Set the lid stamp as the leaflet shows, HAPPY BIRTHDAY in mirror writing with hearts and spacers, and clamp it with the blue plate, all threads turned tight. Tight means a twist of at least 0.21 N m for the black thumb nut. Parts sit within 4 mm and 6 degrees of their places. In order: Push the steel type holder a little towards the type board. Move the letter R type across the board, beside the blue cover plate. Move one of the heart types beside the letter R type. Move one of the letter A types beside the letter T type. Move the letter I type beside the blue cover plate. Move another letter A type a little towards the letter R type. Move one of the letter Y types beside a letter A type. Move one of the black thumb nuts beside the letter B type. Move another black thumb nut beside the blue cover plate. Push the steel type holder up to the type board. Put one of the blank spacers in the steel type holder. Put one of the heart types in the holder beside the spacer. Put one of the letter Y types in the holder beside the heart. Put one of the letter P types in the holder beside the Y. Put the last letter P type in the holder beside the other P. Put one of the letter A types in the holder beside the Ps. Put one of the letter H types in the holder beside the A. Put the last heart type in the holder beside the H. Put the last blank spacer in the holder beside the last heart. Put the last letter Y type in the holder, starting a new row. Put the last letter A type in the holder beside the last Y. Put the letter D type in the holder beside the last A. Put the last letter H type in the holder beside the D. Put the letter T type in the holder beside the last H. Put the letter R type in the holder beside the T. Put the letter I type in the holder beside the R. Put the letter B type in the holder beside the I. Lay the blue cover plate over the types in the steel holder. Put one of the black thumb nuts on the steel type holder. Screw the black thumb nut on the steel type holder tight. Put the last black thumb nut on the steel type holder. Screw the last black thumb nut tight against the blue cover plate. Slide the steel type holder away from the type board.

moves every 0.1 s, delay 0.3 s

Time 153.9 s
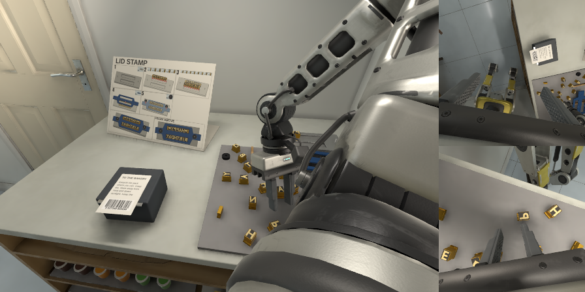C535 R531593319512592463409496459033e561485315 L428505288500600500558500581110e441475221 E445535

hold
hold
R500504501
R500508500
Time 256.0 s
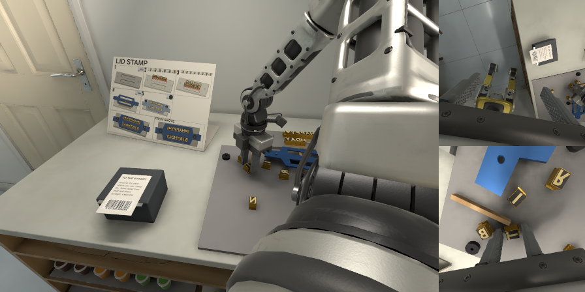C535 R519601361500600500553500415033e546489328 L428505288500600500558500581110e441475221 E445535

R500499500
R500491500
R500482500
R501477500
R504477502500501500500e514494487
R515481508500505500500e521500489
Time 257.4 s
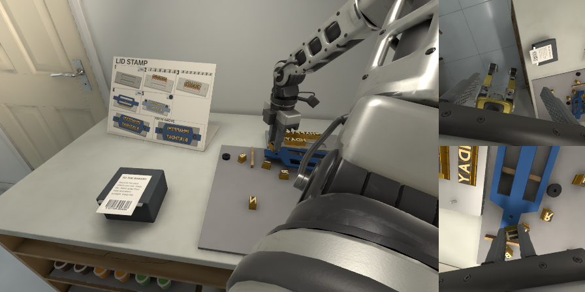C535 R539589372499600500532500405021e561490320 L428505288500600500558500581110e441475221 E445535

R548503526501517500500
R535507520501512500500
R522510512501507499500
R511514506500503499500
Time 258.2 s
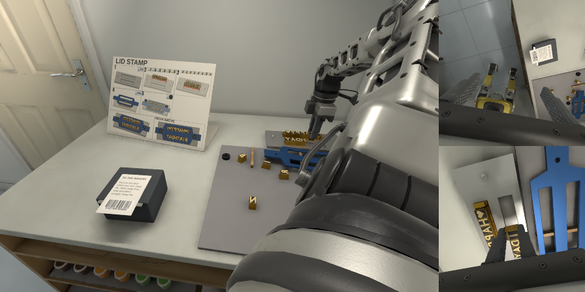C535 R577594393500600500487500401021e568508328 L428505288500600500558500581110e441475221 E445535

R500501500
hold
hold
R499500500
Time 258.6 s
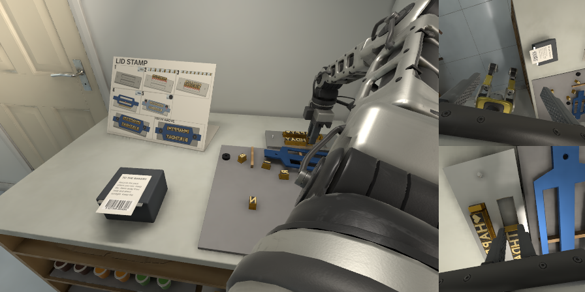C535 R577598393500600500488500401021e569511329 L428505288500600500558500581110e441475221 E445535

R499501500
R500503500
R500504500
R499503502
R497501503
R496500502
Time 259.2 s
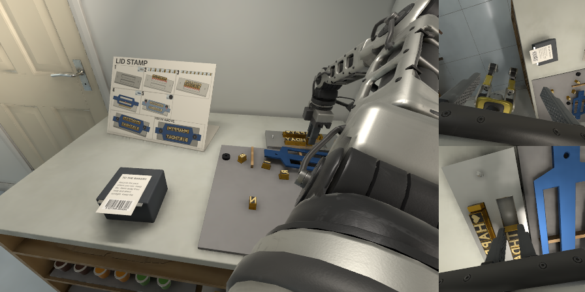C535 R577599393500600500488500401021e569511329 L428505288500600500558500581110e441475221 E445535

R496501501
R498502501
R499504500
hold
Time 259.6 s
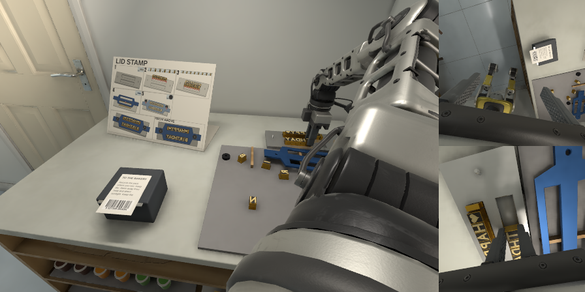C535 R576600393500600499488499401021e568512330 L428505288500600500558500581110e441475221 E445535

hold
hold
R500500500
hold
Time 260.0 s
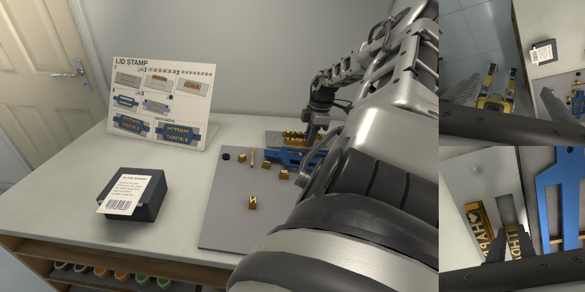C535 R576601393500600500488500401021e568512330 L428505288500600500558500581110e441475221 E445535

hold
hold
R500500500500500500512
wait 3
R500498500
R500494500
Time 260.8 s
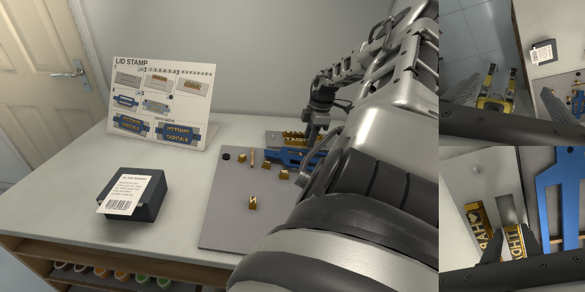C535 R576601393500600500488500401033e568512330 L428505288500600500558500581110e441475221 E445535

R498488499500499500500
R495485496500495500500
R491485489500488500500
R485488481500478500500
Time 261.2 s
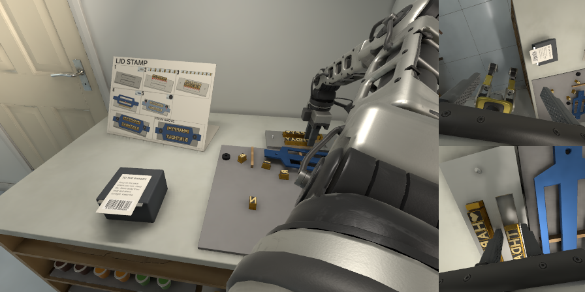C535 R576599393500600500488500401033e568511330 L428505288500600500558500581110e441475221 E445535

R479493473500469500500
R474497468500463500500
R472499466500460500500
R471500465500459500500
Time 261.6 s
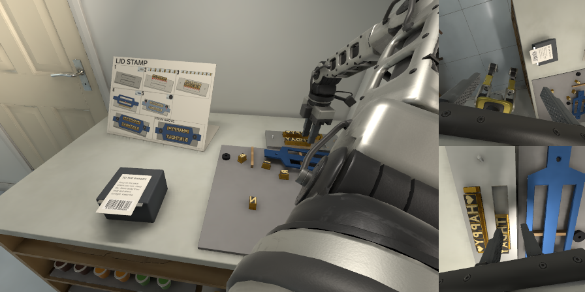C535 R572594388500600500506500400033e569504325 L428505288500600500558500581110e441475221 E445535

R471501465499459500500
R471502465499460500500
R472503466499461500500
R474505467500462500500
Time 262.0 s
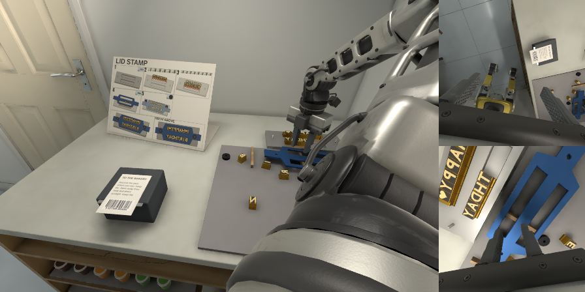C535 R559593372500600501566500425033e571495317 L428505288500600500558500581110e441475221 E445535

R478506472500468501500
R485505481499478501500e499497498
R491503489499487500500e498498501
R496502495
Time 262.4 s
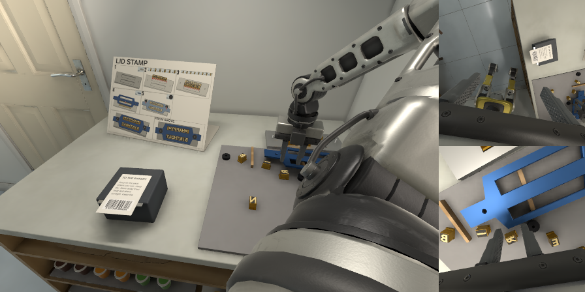C535 R548594360501600501595500468033e573492311 L428505288500600500558500581110e441475221 E445535

hold
hold
hold
R500505500500501500500
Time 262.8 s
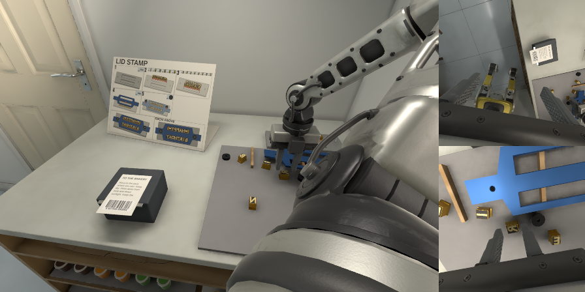C535 R544596354500600500599500490033e573491311 L428506288500600500558500581110e441475221 E445535

R500510500500502500500
R500512500
R500512500
R500509500
R500504500500500500479
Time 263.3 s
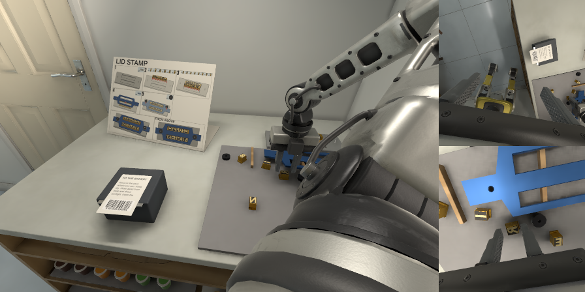C535 R544597354500600500599500489033e572492312 L428505288500600500558500581110e441475221 E445535

hold
hold
hold
R500499500
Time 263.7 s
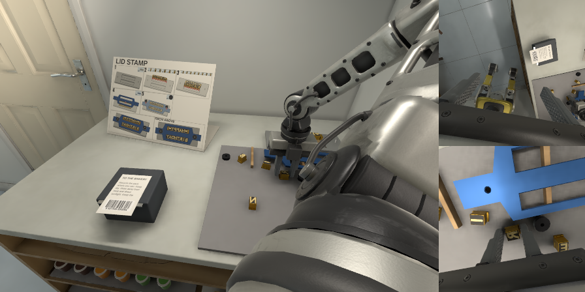C535 R544602354500600500599500488032e572493314 L428505288500600500558500581110e441475221 E445535

R500492500
R500483500
R501478500500501500500
R503478502500503500500
R509483510500511500500
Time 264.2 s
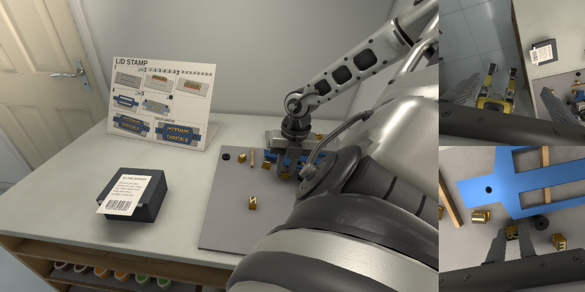C535 R544599354500600500599500488021e572493313 L428506288500600500558500581110e441475221 E445535

R517488518500521500500
R526494527500531500500
R533498534500539500500
R537501537500543500500
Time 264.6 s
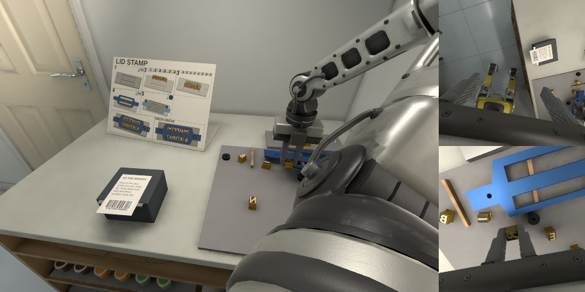C535 R547591357500600500597500476021e573490309 L428506288500600500558500581110e441475221 E445535

R537501538500544500500
R537500538501545499500
R537499538501544499500
R535501536501541500500
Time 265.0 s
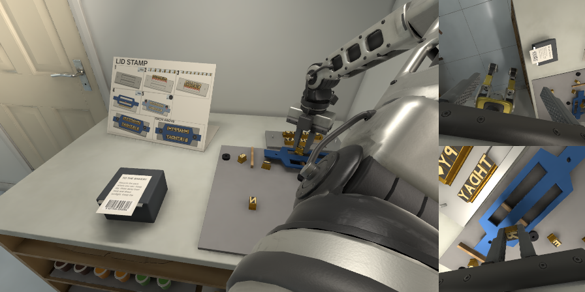C535 R561590371500600499568500426021e573493313 L428506288500600500558500581110e441475221 E445535

R532503533501537500500
R524505524500528499500
R515507515500518499500
R506511508
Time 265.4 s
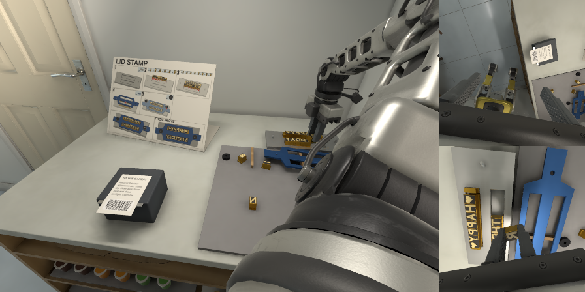C535 R576591387499600500510500401021e571501322 L428505288500600500558500581110e441475221 E445535

R502514503501502500500
R500513500
R500510500
hold
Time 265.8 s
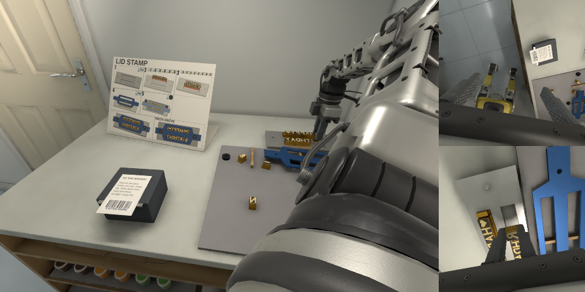C535 R581595392500600499488499401021e570510328 L428505288500600500558500581110e441475221 E445535

hold
hold
hold
R500500500
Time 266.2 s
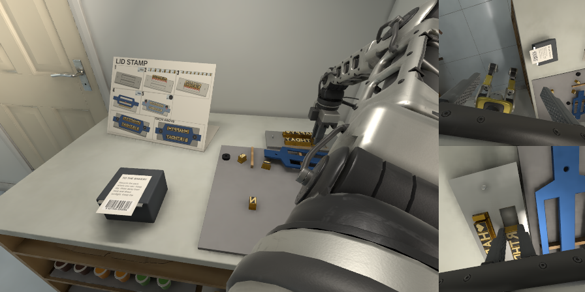C535 R581599392500600500487500401021e570512329 L428505288500600500558500581110e441475221 E445535

R500501500
R500502499
R500502499
R500503500
R499503501
R498502502
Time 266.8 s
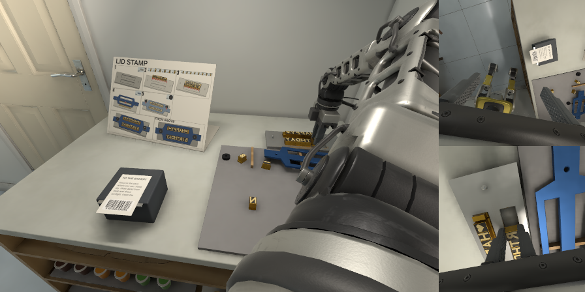C535 R582599392500600500487500401021e570512329 L428506288500600500558500581110e441475221 E445535

R497501502
R496501502
R497502501
R499503500
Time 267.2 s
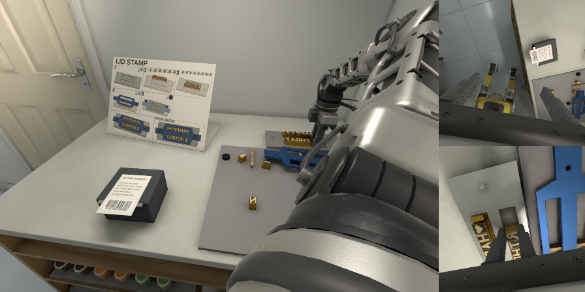C535 R581600392500600500487500401021e570513329 L428506288500600500558500581110e441475221 E445535

R499504500
hold
hold
hold
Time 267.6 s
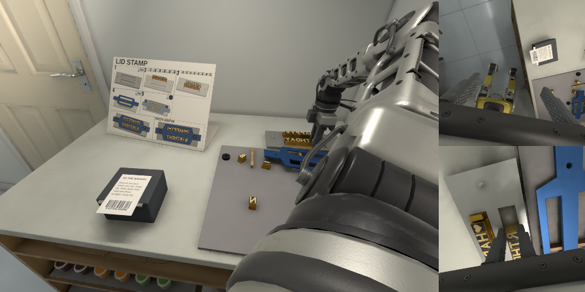C535 R581601392500600500487500401021e570513329 L428506288500600500558500581110e441475221 E445535

R500500500
hold
hold
hold
R500500500500500500512
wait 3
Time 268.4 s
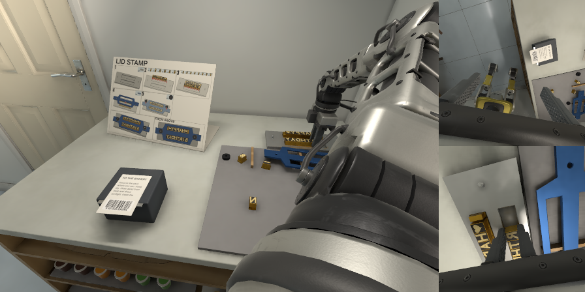C535 R581601392500600500487500401021e570513329 L428505288500600500558500581110e441475221 E445535

R500498500
R499493500
R497488499500498500500
R493484496500494500500
R484484491500488500500
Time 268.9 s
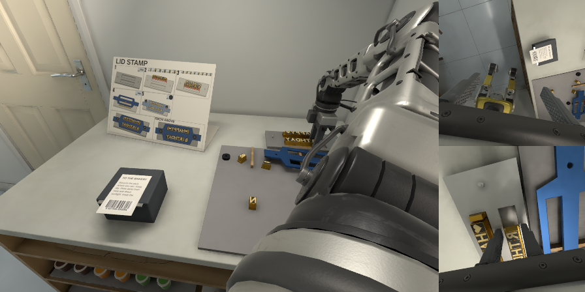C535 R581601392500600500487500401033e570513329 L428505288500600500558500581110e441475221 E445535

R471488483500478500500
R460493477500469500500
R453496473500463500500
R450499470500460500500
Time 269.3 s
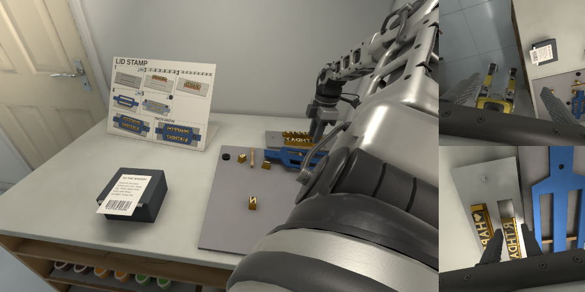C535 R577595391500600500497500400033e570507326 L428506288500600500558500581110e441475221 E445535

R448502469499460500500
R449504470499461500500
R452507472499463500500
R459507476500468501500
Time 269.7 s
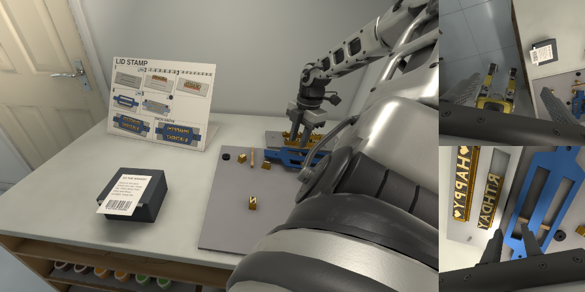C535 R558593379500600501547500412033e570498320 L428506288500600500558500581110e441475221 E445535

R472506483500477501500
R484504490499487500500
R493502496499495500500
hold
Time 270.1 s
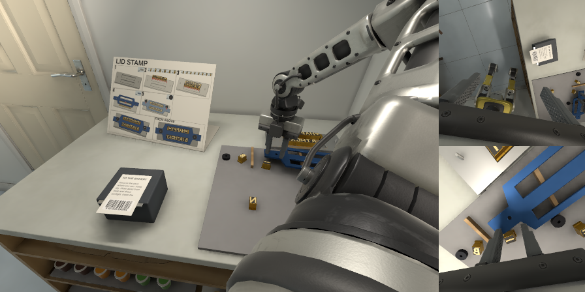C535 R538595368500600500586500450033e568496320 L428506288500600500558500581110e441475221 E445535

hold
R501505499
R501510499500502500500
R500512499
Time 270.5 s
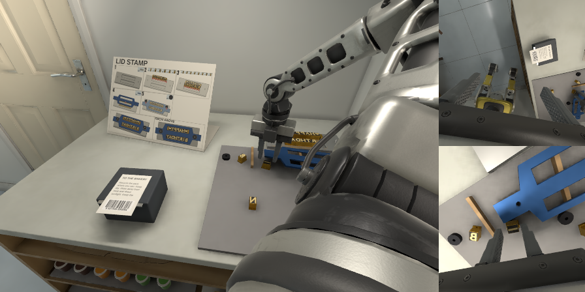C535 R533596365500600500592499461033e568496321 L428506288500600500558500581110e441475221 E445535

R500512500
R500509500
R500504500500500500479
hold
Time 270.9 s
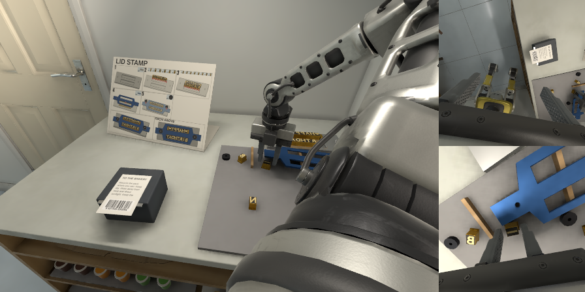C535 R533599365500600500591500459033e568498322 L428506288500600500558500581110e441475221 E445535

R500500500
hold
R500499500
R500491500
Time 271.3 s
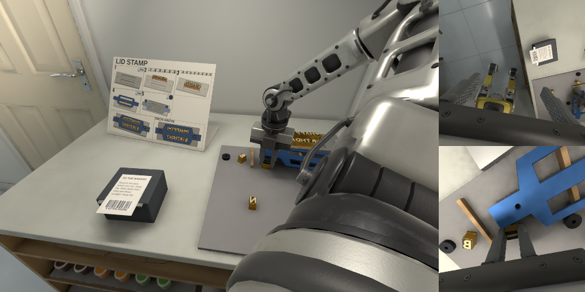C535 R533602365500600500591499459021e567499323 L428505288500600500558500581110e441475221 E445535

R500483500e499489492
R501478501500501501500
R504477502500503500500
R513482507500509500500
R524488512500517500500
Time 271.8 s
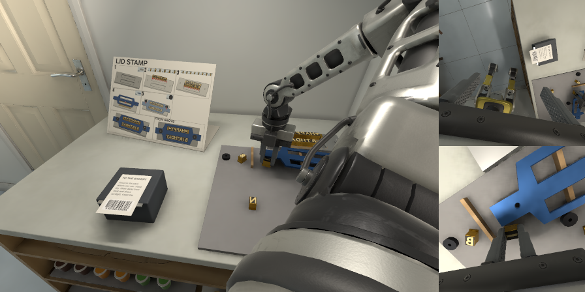C535 R533598365500600500591500459021e567497322 L428505288500600500558500581110e441475221 E445535

R537494519500525500500
R546498524500532500500
R550500526500535500500
R551500527500536499500
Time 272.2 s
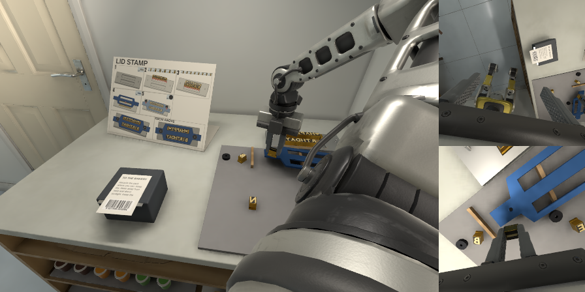C535 R537591367500600500587500450021e569493317 L428505288500600500558500581110e441475221 E445535

R552500527500536499500
R551500526501535499500
R549501525501533499500
R544503523500530500500
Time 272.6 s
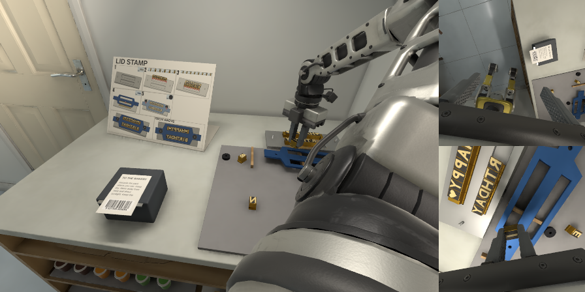C535 R560590378500600499548500412021e571497319 L428505288500600500558500581110e441475221 E445535

R532506517500522500500
R520509510501514499500
R510512505
R503515502500502500500
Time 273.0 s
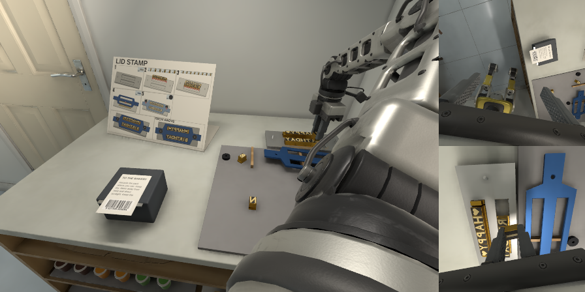C535 R578590388500600500506500400021e572506324 L428505288500600500558500581110e441475221 E445535

R500514501500500500500
R499510500
R500504499
R500501500
